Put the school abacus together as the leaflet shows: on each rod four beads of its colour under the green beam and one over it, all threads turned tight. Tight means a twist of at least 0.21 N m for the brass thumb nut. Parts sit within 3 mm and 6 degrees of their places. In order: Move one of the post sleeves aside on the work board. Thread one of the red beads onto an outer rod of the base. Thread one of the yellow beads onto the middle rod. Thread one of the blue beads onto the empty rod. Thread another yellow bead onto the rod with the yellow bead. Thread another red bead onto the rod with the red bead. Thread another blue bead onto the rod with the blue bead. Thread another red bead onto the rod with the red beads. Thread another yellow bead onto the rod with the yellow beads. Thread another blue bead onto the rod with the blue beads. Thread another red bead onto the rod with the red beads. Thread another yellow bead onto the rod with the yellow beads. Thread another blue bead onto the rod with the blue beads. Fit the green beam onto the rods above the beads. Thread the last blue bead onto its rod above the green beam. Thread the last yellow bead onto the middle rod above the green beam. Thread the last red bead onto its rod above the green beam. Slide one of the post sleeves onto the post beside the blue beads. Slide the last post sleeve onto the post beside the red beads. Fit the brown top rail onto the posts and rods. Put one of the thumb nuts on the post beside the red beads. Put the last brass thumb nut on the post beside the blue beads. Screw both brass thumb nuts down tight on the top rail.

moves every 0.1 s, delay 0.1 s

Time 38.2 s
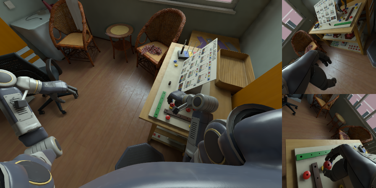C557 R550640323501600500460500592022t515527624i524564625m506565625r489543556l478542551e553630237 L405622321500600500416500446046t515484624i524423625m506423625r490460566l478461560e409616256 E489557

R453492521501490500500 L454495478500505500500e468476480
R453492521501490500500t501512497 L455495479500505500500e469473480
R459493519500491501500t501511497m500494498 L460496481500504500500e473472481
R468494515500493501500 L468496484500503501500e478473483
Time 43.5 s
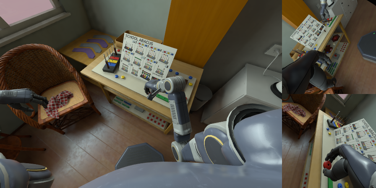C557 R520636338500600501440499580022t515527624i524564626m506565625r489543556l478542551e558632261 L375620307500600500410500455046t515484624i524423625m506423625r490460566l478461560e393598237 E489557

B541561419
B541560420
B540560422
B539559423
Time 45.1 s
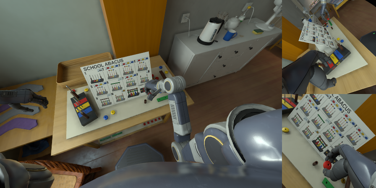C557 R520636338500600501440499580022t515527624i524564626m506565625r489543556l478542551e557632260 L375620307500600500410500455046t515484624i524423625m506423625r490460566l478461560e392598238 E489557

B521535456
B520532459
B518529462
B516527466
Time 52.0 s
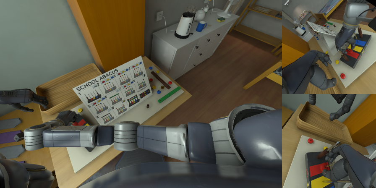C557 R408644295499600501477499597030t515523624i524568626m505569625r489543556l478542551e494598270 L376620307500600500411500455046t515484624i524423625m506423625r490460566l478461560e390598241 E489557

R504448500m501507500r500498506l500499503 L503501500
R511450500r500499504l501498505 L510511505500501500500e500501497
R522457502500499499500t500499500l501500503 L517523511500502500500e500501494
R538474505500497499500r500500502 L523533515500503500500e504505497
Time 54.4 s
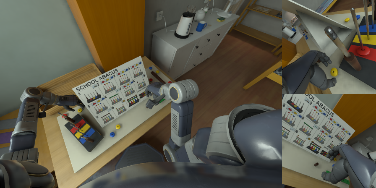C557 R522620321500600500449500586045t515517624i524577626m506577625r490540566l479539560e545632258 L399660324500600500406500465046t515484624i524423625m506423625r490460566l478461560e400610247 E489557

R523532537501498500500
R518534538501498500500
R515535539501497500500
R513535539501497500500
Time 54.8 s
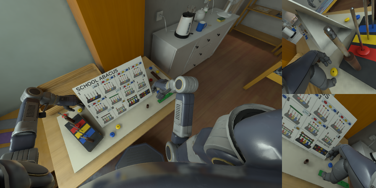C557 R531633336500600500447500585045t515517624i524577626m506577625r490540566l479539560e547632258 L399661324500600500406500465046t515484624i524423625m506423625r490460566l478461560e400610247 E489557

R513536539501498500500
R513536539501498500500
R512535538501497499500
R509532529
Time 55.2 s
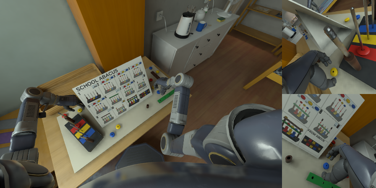C557 R538651355499600500444500583045t515517624i524577626m506577625r490540566l479539560e542630266 L400661324500600500406500465046t515484624i524423625m506423625r490460566l478461560e400610247 E489557

R505527518e493496512
R502516508500499500500
R500505502
hold
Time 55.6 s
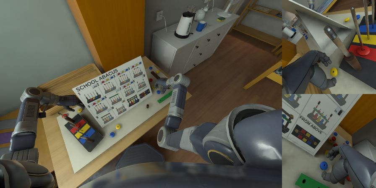C557 R540660362499600500442500582045t515517624i524577626m506577625r490540566l479539560e539629272 L400661324500600500406500465046t515484624i524423625m506423625r490460566l478461560e400610247 E489557

hold
hold
L501506499t500496500i500504500m500504500
L501513499t500488500i500512500m500512500
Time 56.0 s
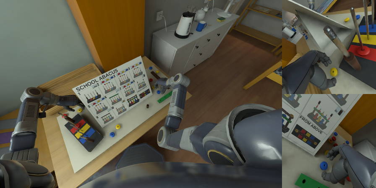C557 R540660362499600500442500581045t515517624i524577626m506577625r490540566l479539560e539629272 L399661324500600500406500465046t515484624i524423625m506423625r490460566l478461560e400610247 E489557

L502513499m500512500
L502508499500499500500t500489500i500510500m501507500
L501504499t500498500m500505500
L501501500500500500500i500501499m500502499
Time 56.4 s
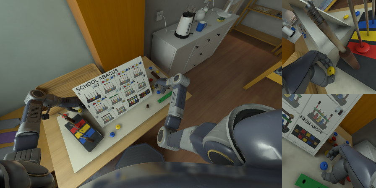C557 R540660362500600500442500581045t515517624i524577626m506577625r490540566l479539560e539629272 L400666324500600500406500465024t515474624i524434625m506434626r490460566l478461560e401611247 E489557

Lt501493498i499503499m500505498r500500498l501500498
L500500499t502486496i499505498m500506497r500500497
L500500499t501485496r500500497l501500497
Lt501485496i499507498m500508497r500500497
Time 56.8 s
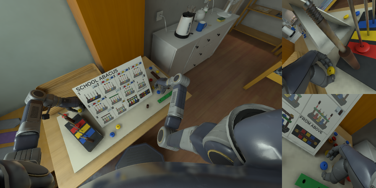C557 R540660362500600500442500581045t515517624i524577626m506577625r490540566l479539560e539629272 L400666324500600500406500465022t516473624i524435625m506436625r490460564l479461558e401611248 E489557

Lr500500497l501500497
L501497499r500500497
L501487499r500500497l500500498e495495499
L500475499r500500497l500500498
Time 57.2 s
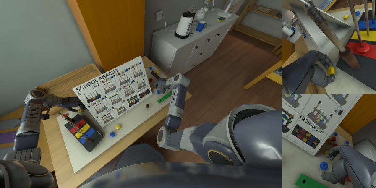C557 R540660362500600500442500581045t515517624i524577626m506577625r490540566l479539560e539629272 L400665324500600500406500465022t515473624i524436625m506436625r490460560l479461555e401611248 E489557

L499467498
L498463497r500499498l500499498
L496458496500501500500
L494453494
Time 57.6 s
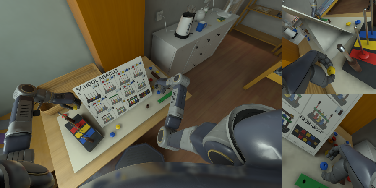C557 R540660362500600500442500581045t515517624i524577626m506577625r490540566l479539560e539629272 L399651323500600500406500465022t515473624i524436625m506436625r491460558l479460552e398608246 E489557

L493451492500501500500r499499499l500499499e485482500
L495451490e485481499
L499451486500502500500e484480495
L503454481500503500500m499507498r500498499l500499499e481475487
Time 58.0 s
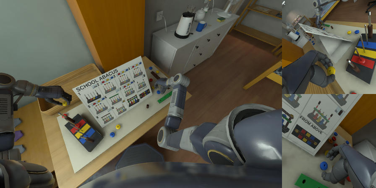C557 R540661362500600500442500581045t515517624i524577626m506577625r490540566l479539560e539629272 L396629320500600500406500467022t515473624i524436625m506436625r490459557l478459551e392601245 E489557

L511462474500506500500e480471478
L519473468500509499500e483472472
L526488463499511499500e489478468
L531500461499511500500e496487467
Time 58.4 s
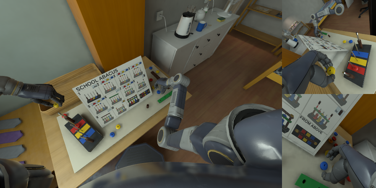C557 R540660362500600500442500581045t515517624i524577626m506577625r490540566l479539560e539629272 L402615308500600501403500477022t515472624i524436625m505436625r490457556l478458551e384590236 E489557

L533507462500510500500e500491467
L532510464500510499500e504499471
L525511472500508499500e507508480
L516512482500505499500e507510488
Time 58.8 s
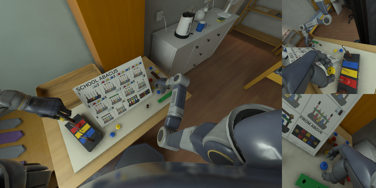C557 R540661362500600500442500581045t515517624i524577626m506577625r490540566l479539560e539629272 L415618292500600500400500492022t515472624i524436625m505436625r490457556l478458551e384586222 E489557

L508508491
hold
hold
hold
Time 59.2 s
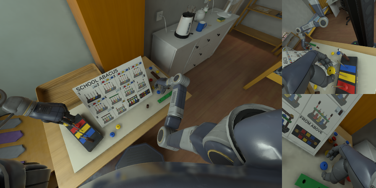C557 R540660362500600500442500581045t515517624i524577626m506577625r490540566l479539560e539629272 L418621289500600500400500495022t515472624i524436625m505436625r490457556l478458551e386589218 E489557

L501507499
L502515499
L502515499
L501510499
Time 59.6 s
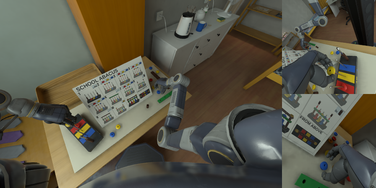C557 R540660362500600500442500581045t515517624i524577626m506577625r490540566l479539560e539629272 L418624289500600500400500495022t515472624i524436625m505436625r490457556l478458550e387591217 E489557

L501505499
hold
hold
hold
L501512499
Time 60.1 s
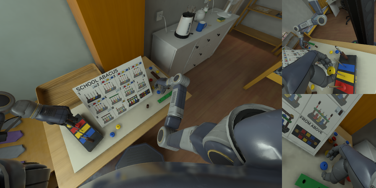C557 R540660362500600500442500581045t515517624i524577626m506577625r490540566l479539560e539629272 L418627289500600500400500495022t515473624i524436625m505436625r490457556l478458550e388592217 E489557

L501527499e505508498
L501535499
L501536499
L501533500
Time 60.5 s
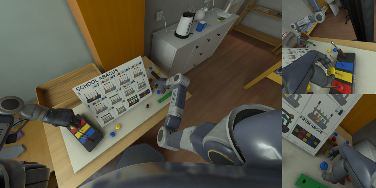C557 R540660362500600500442500581045t515517624i524577626m506577625r490540566l479539560e539629272 L418635289500600500400500495022t515473624i524436625m505436625r490457556l478458550e390595216 E489557

L501528500
L501516499
hold
Lt500486496
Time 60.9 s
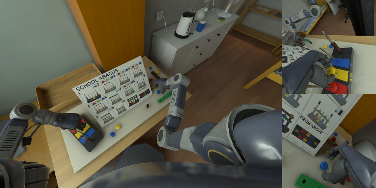C557 R540660362500600500442500581045t515517624i524577626m506577625r490540566l479539560e539629272 L418649289500600500400500495022t515473624i524436625m505436625r490457556l478458550e394600215 E489557

hold
hold
hold
R500507500t500508500i500491500m500492500 Lt500493499i499503500m500504499
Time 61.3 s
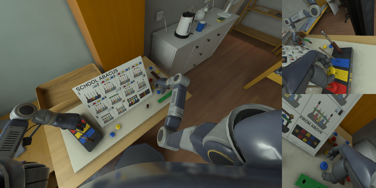C557 R540660362500600500442500581045t515517624i524577626m506577625r490540566l479539560e539629272 L418649289500600500400500495022t515473624i524436625m505436625r490457556l478458550e394600215 E489557

R500514500501500499500t500512500i500487500m500488500 L501498499t501500500i500501500m500501500
R500513499t500512500i500487500m500488500 Lt500502500i500499500m500499500
R500509499t500506500i500493500m500495500 L501497499t500502500i500497500m500497500
R500505499t500499500i499498500 L501486499t500503500i500496500m500496500
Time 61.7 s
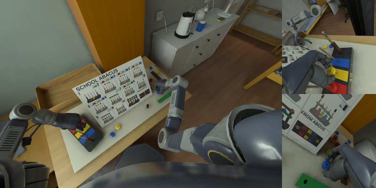C557 R540665362501600500442500581024t515527624i524566626m506566626r490540566l479539560e539629270 L418649288500600500400500495025t515475624i524435625m505435626r490457556l478458550e394600215 E489557

Rt501506499i499497499m500498499r500500499l500500499 L501472500t500507500i500492500m500490500r500501502l500501501e491488503
Rt502512497i499494498m500495498r500500497l500500497 L501460500t500508500i500491500m500490500r500503503l501502505e487482504
Rt502517495i499492497m500493497l501500497 L501454500m501492500r500502506l500501504
Ri499493498r500500497 L500452501i500496500r500501504l500500504
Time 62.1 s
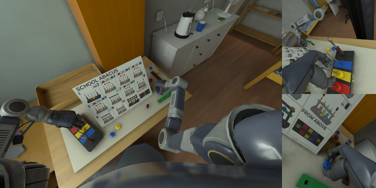C557 R540666363501600501442500581023t515526625i524564626m506565625r490540565l479539559e540629270 L418638289500600500400500495039t515481624i524427625m505426626r490458558l478459552e390595216 E489557

Rt502517496i499492498m500492498r500500497l501501497 L496454506l500501504
Rt502516496 L488467519r500500502e485480525
R501498500i498491498r500500497l500500498 L479481532r500500502l501501503e485479534
R500486499m500492497r500501497l500500498 L475489539r500500502e488482539
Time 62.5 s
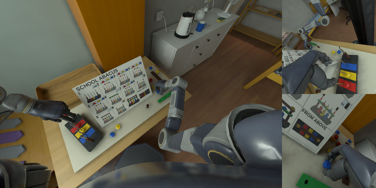C557 R540666363501600501442500581021t515528624i525564626m506565625r490540561l479540555e540629270 L415619293500600500400500495046t515484624i524423625m506422626r490460562l478461558e384587222 E489557

R498474496 L474492540r500500502e492484540
R491471486 L474493539r500500502e495484540
R482473475r500501498l500501498 L475493537500500501500r500500502e497483540
R474479466 L479493531e499485535
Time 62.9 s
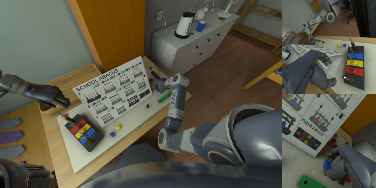C557 R538657360501600501442500581021t515528624i524564626m506564626r490541558l479540553e540629269 L403616310501600500400501495046t515484624i524423625m506422626r490460565l479461559e381580238 E489557

R468484462499501501500 L485495524e501488527
R464486463t501515496r500501499l500501499 L492497513
R462487465
R461487467500494500500
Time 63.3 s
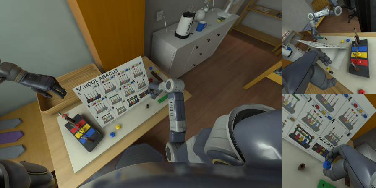C557 R526650347500600500443500582021t515528624i524564626m506564626r490541557l478541551e549632256 L396614321501600499400500495046t515484624i524423625m506422626r490460566l479461559e381575250 E489557

R461487469500488500500 L501500499
R460487471499486501500
R459486471499486501500
R457485472500487500500
